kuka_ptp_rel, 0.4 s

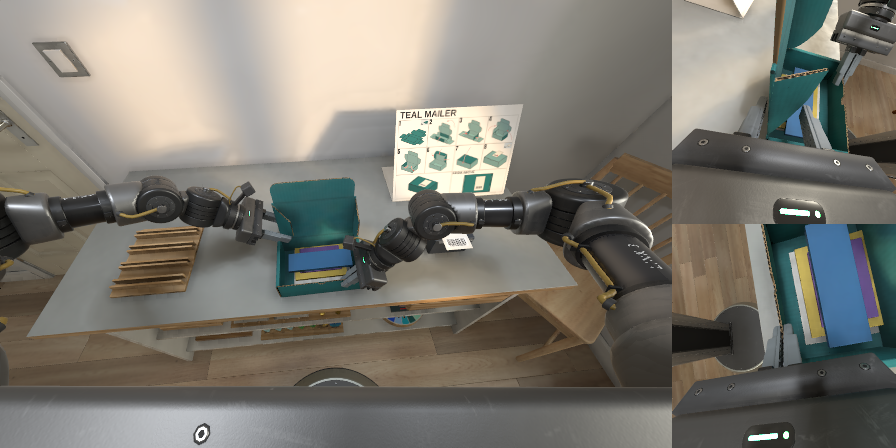R joints 70 28 -98 113 -47 -12 67, 396 -26 59, -7 55 -84, 99 12 0, 3. L joints 74 49 -100 104 -23 13 60, 512 137 128, 11 -81 -58, -99 -14 0, 46. Torso joints 776. Base. Head 0 53. Camera 124 0 664, 61 0 -79, 0 -100 0

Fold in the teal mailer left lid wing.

R: GRIP(0.0)
L: PTP_REL {A1 0.13, A2 -0.25, A3 0.06, A4 -0.65, A5 -0.19, A6 0.51, A7 -0.09}
L: GRIP(8.2)
